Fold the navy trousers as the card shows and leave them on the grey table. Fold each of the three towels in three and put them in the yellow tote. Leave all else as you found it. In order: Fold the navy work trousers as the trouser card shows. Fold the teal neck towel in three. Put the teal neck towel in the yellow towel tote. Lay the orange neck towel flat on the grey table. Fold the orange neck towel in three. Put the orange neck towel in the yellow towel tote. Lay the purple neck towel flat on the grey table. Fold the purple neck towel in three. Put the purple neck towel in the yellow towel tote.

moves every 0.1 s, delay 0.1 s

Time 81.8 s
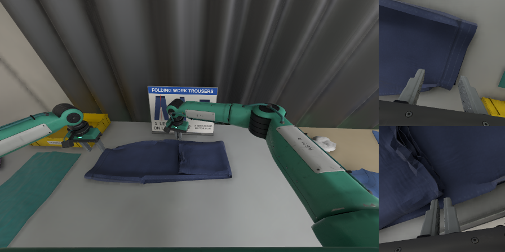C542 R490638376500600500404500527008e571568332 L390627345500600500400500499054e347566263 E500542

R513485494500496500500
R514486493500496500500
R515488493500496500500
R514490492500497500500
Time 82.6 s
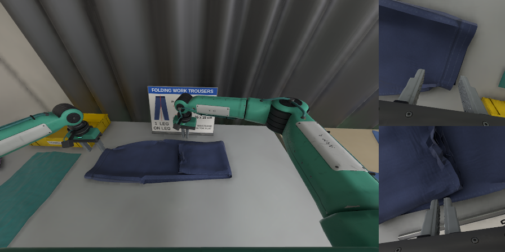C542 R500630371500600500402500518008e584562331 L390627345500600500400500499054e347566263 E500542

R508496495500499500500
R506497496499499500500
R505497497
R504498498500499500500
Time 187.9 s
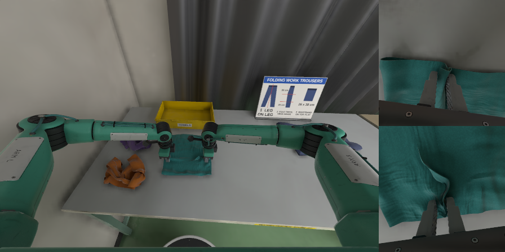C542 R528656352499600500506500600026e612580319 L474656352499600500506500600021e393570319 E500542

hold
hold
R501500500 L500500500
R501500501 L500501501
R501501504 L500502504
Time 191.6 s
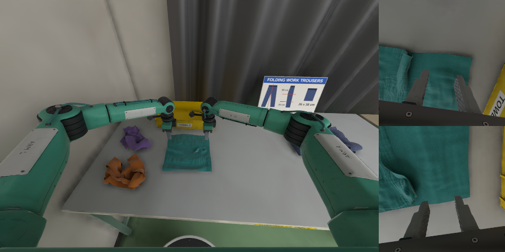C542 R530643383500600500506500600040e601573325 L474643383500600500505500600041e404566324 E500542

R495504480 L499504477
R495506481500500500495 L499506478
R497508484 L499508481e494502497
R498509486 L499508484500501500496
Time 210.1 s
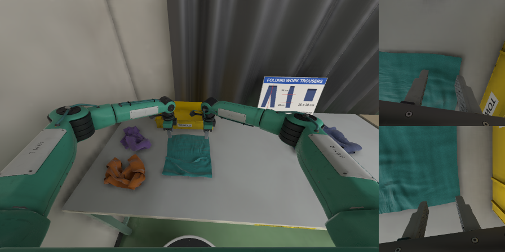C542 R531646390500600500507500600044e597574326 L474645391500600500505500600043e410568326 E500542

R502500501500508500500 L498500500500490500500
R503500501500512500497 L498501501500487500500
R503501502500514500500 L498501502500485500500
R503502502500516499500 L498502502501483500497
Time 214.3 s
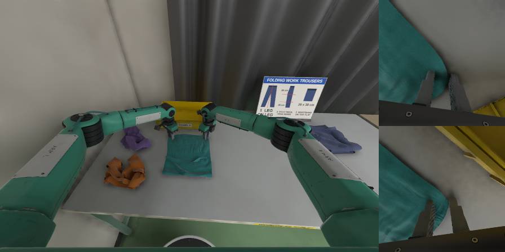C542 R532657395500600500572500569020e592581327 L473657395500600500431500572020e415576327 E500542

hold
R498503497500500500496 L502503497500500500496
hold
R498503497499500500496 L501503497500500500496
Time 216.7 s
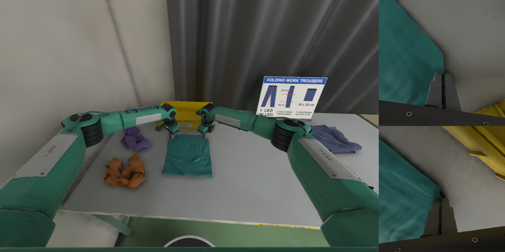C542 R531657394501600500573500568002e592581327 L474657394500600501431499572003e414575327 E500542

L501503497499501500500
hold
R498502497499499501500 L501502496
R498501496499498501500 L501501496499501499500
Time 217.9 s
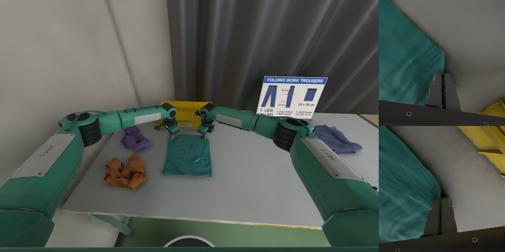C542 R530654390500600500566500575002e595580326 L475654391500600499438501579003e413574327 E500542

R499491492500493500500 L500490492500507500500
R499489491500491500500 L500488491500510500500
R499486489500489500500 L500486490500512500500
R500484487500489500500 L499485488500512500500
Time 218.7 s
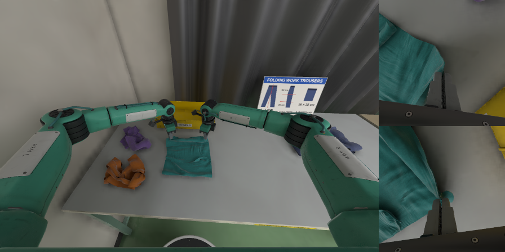C542 R530643381500600500542500591002e603573325 L475644382500600499465501594003e404567324 E500542

R500482481500489501500 L500482482500512500500
R500483481500489500500 L499483482500512500500
R499483481500489500500 L499484482500512500500
R499485481499489500500 L499485482499512500500
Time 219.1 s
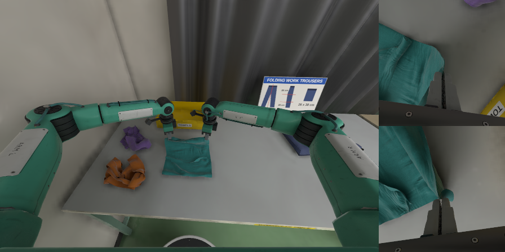C542 R530635372500600500524500597002e608570323 L475636373500600499484501599003e399564323 E500542

R499487481499489500500 L500487482500511500500
R500489481500489500500 L499489482500511500500
R500492482500489500500 L499493483500512500500
R499495483500489500500 L499495484500512500500
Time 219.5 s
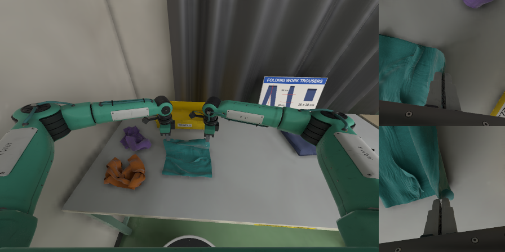C542 R529631365500600500509500600002e611568322 L474632367500600499499501600003e395561321 E500542

R499498484500490500500 L499498485500510500500e496497498
R500501485500491500500 L500500486499509500500e496497498
R500503486499491500500 L500502486499510500500
R500504485499490500500 L500503486500510500500
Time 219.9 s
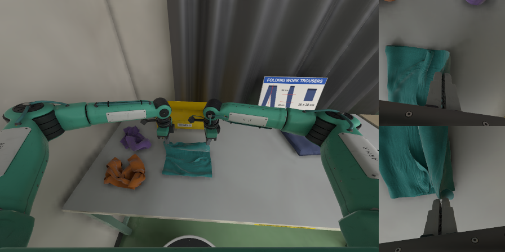C542 R529632359500600500493500600002e613568321 L474632361500600499517501599003e393560320 E500542

R499505485500490500500 L499505486500509500500
R499506486500491500500 L499506486500509500500
R499507486500491500500 L500506486500509500500
R500508486500491500500 L500507486500509500500
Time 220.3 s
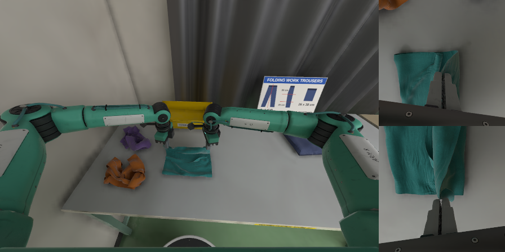C542 R529634353500600500481500598002e614569320 L474635356500600499528501596003e391561319 E500542

R500508486500491500500 L500508487500509500500
R500509486500490500500 L500509486500510499500
R499509486500490500500 L500509487500510499500
R499509486500491500500 L499508487500509500500
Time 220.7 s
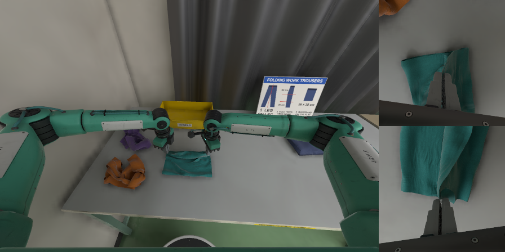C542 R529638348500600500467500594002e616571319 L474639350501600499542501591003e389564317 E500542

R500509487500491500500 L500508487500509500500
R500509487500492500500 L500509487500509500500
R499510487500492500500 L500510487500508500500e501504500
R499511487500492500500 L500511487500508500500e500502500
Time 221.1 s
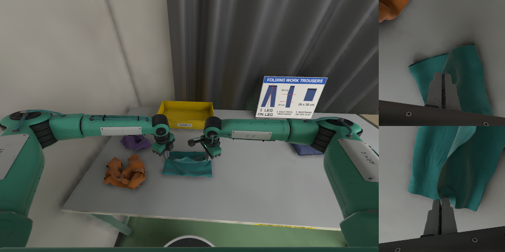C542 R528643343500600500455500589002e616573318 L474643345500600499553501585003e388565317 E500542

R500512487500492500500 L500512488500508500500
R500512488500493500500 L500511490500507500500
R500511490500493500500 L500511490500506500500
R499510491500494500500 L500510490500506500500
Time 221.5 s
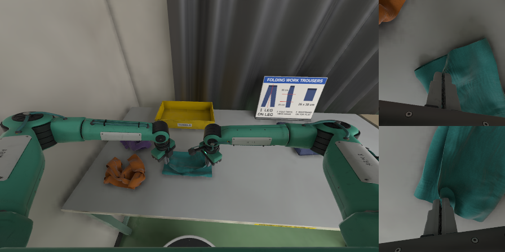C542 R528648338500600500445500584002e616576318 L474648341500600498562501579003e388567317 E500542

R499509491500495500500 L499509491501506500500
R500509492500495501500 L499509493501505500500
R500508494500496501500 L500508494500504500500
R500506495500497500500e498500501 L501506495500503500500
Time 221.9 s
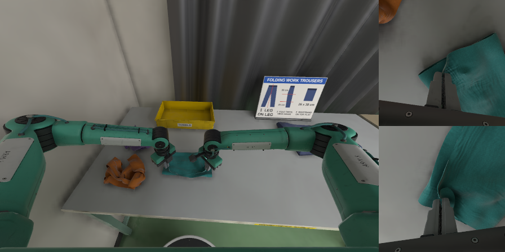C542 R528652335500600500440500580002e617578317 L474652338500600499567501574003e388569316 E500542

R500504495500497500500 L500504495500503500500
R500503496500498500500 L500503496
R500503496500498500500 L500503497500502500500
R500502497 L500502497
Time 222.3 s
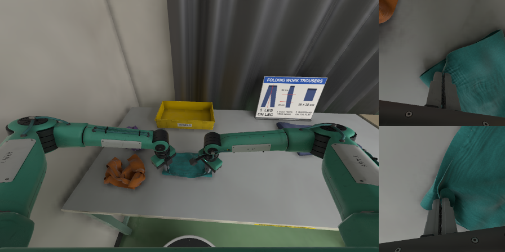C542 R528654334500600500437500577002e616578317 L474654337500600499570501571003e388570316 E500542

R500501498 L500501498
hold
hold
hold
R500499499500500500514 L500499499500500500513
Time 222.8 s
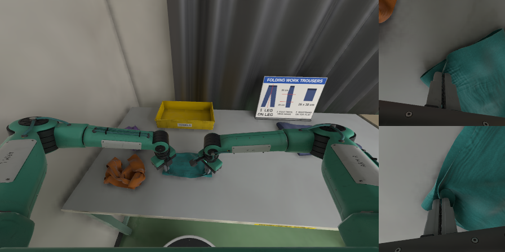C542 R528655333500600500436500577002e616578317 L474655336500600499570501571003e388571316 E500542

hold
hold
hold
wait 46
R500499499500500500510 L500499499500500500510
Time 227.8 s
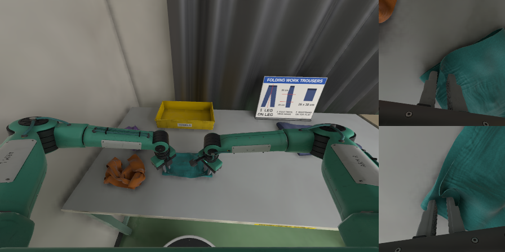C542 R528655333500600500436500577016e616578317 L474655336500600499570501571016e388570316 E500542

hold
hold
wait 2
R500497499 L500497499
R500492499500499500500 L500492499500501500500
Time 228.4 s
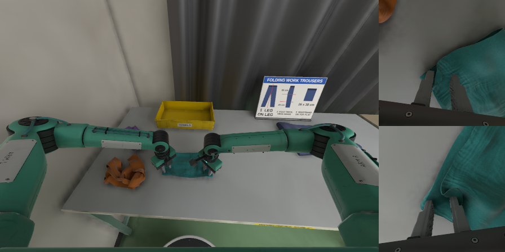C542 R528654333500600499436500577026e616578317 L474654336500600499571501571026e388570316 E500542

R501487499501497500500 L500487499501503500500
R501483499501494500500 L499482499501506500500
R502480500500491499500 L498479500501509500500
R503481500500489499505 L498481500501512500506
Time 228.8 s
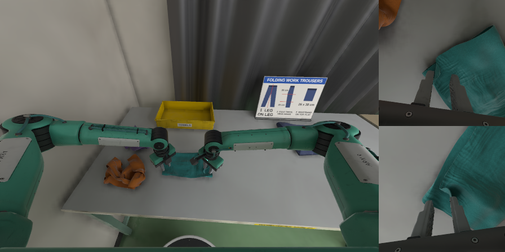C542 R528648333500600500430500571026e617574318 L473648336500600500576500565026e387567316 E500542

R502486501500486500500 L498488501500514500500
R502492502500485500504 L498492501500514500506
R502494503500485500500 L498494502500515500500
R502495504500485500504 L499494504500516500504e500492501
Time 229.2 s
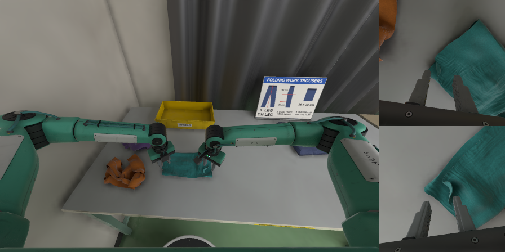C542 R529643334500600500416500555035e618571318 L472644337500600500588500547035e386564315 E500542

R502495505500485500500 L499495505500515500500
R502496506500485500504 L499496506500515500504
R502496508500485500500 L498497507500515500500
R502497509500485500504 L499497508500515500504
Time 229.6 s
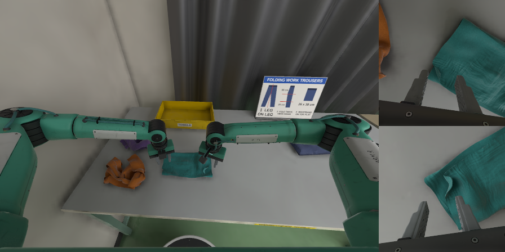C542 R530642338500600500406500534043e618569318 L472642340500600500597500525043e386561315 E500542

R501498510500485500500 L499497509500515500500
R501498510500485500504 L499498509501515500504
R501498511500486500500 L499498509501514500500
R501499509500488500500 L500499508500512500500
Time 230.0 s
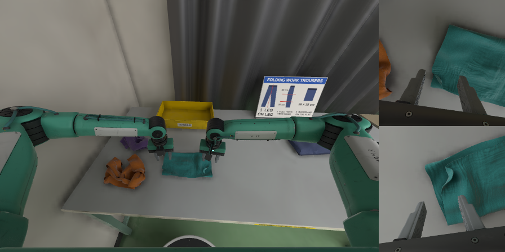C542 R531641342500600500401500513051e618568318 L471641344500600500600500503051e386561316 E500542

R501499506500492500500 L500499506500508500500
R501499503500495500500 L500499503500504500500
hold
hold
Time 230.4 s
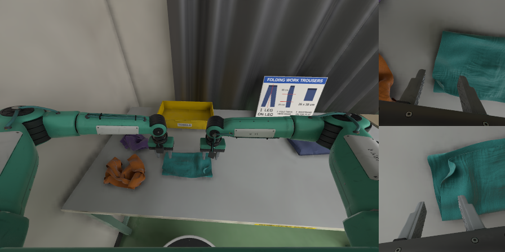C542 R531641344500600500400500504051e618567318 L471641346500600500600500496051e387561316 E500542

hold
R499500498500502500500 L501500498500499500500
R498500497500504500500 L502500497500497500500
R496500496500506500500 L503500495501494500500
R494500495501508500500 L504501494501492500500
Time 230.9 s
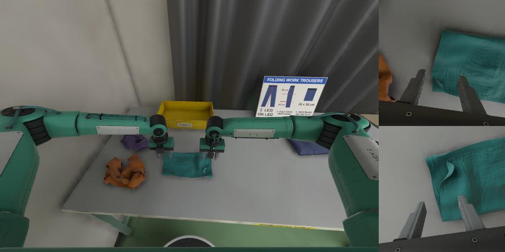C542 R530641343500600500401500511051e617568319 L472641345500600500600500502051e387561316 E500542

R492501494501510500500e493500504 L506502492500489500500e505501503
R491502493500513500500 L507503490500486500500e504500503
R492503493500515500500 L506504490500484500500
R493505492500516500500 L505505490500484500500
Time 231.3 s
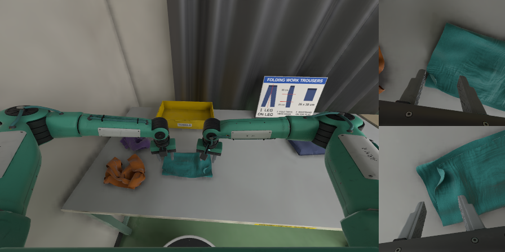C542 R526642341500600500404500528051e614569320 L474643342500600500598500520051e389562317 E500542

R494506492500516500500 L505505491500484500500
R494506493500516500500 L504506491500483500500
R495506494500516500500 L503506491500483500500
R497507494500516500500 L502506492500483500500
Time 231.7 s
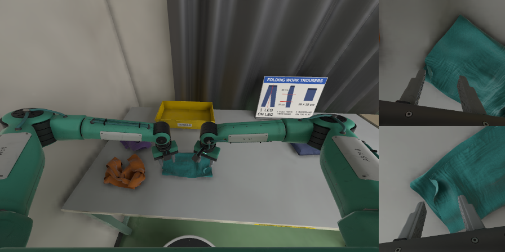C542 R524646338500600500415501553051e612572321 L476646338500600500588500547051e390565318 E500542

R498507494501516500500 L501506493500483500500
R499508495501515500500 L500507493500484500500
R500510495500512500500 L499508494500489500500
R502512495500508501500 L498509494500493500500
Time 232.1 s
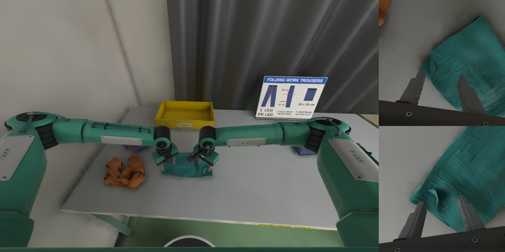C542 R523650337500600500427500569051e612575320 L476650336500600500577500563051e389568317 E500542

R503512496500506501500 L496510494500495500500
R504510495500505500500 L495509495500495500500
R505506494 L495507496e498503498
R506502493500501500500 L496505496500498500500e498499499
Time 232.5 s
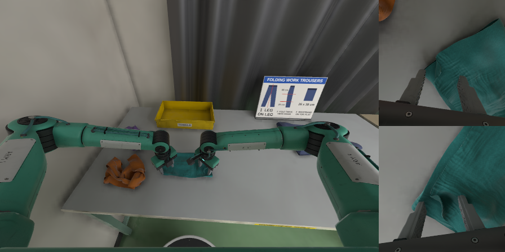C542 R525654335500600500431500573051e614578319 L474653334500600500574500568051e388570316 E500542

R507501492 L497503496e499501499
R508500491 L498502497
R507500492 L498501498
R506500493 L498500498
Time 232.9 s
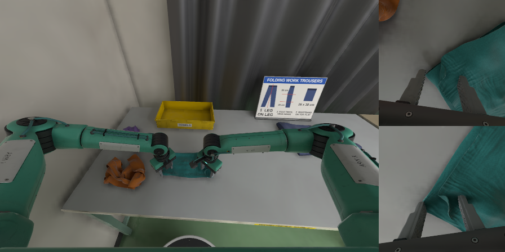C542 R528655332500600500432500573051e617578317 L473655333500600500573500568051e387570316 E500542

R505499495
R503499496
hold
hold
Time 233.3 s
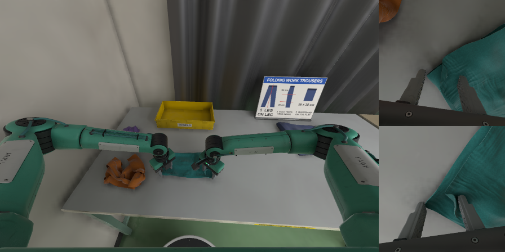C542 R529655330500600500432500573051e618578316 L473655333500600500573500568051e387570315 E500542

R500499499
hold
L500500498
R500501499 L500501498
R500502499 L500502499
R500503499 L500503500
R500503499 L500503499
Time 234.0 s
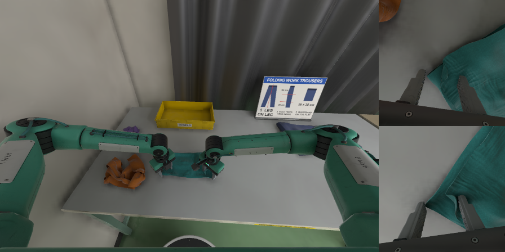C542 R529655330500600500432500573051e618579316 L473656333500600500573500568051e387571315 E500542

R500503499 L500503499
R500502499 L500503499
R500502499 L500503499
R500503499 L500503499
